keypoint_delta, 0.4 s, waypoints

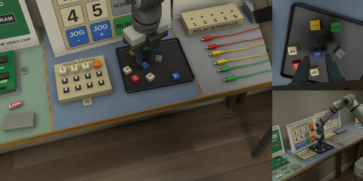R 15 639 561, 0 100 0, 84 0 54, 29. Camera 685, -1 82 57, 100 2 0

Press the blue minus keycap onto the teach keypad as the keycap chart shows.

R499515501502501498501500499
